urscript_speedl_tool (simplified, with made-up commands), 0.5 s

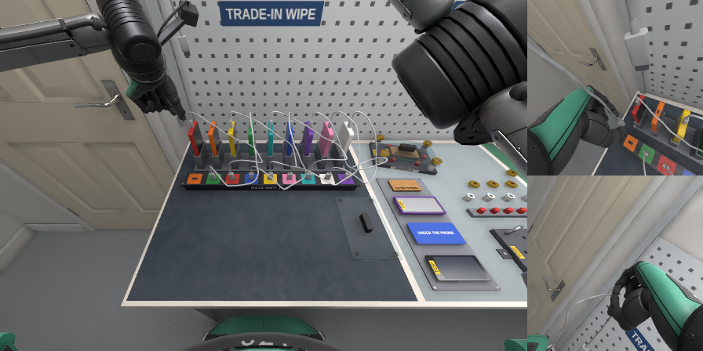R -187 -39 444, -38 82 43, -53 -57 63, 0, tips 18 39 107, 19 52 108, 6 44 64, -10 42 57, -22 41 52. L -208 242 418, 18 96 20, 78 -2 -62, 9, tips 15 -30 124, 15 -64 125, 6 -44 74, -10 -40 66, -21 -39 59. Base. Head 0 43. Camera 489, 0 74 67, 100 0 0

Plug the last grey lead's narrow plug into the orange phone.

right: speedl(in_tool([0.000, 0.000, 0.000, 0.00, 0.00, 0.00]), a=5)
right: rq_move(255)
right: set_thumb([0.000, 0.000, 0.000])
right: set_index([0.000, 0.000, 0.000])
right: set_middle([0.000, 0.000, 0.000])
right: set_ring([0.000, 0.000, 0.000])
right: set_little([0.000, 0.000, 0.000])
left: speedl(in_tool([0.000, 0.000, 0.000, 0.00, 0.00, 0.00]), a=5)
left: rq_move(255)
left: set_thumb([-0.001, -0.010, 0.000])
left: set_index([0.002, 0.015, 0.000])
left: set_middle([0.000, 0.000, 0.000])
left: set_ring([0.000, 0.000, 0.000])
left: set_little([0.000, 0.000, 0.000])
set_base([0.000, 0.000, 0.000])
set_head([0.00, 0.00])
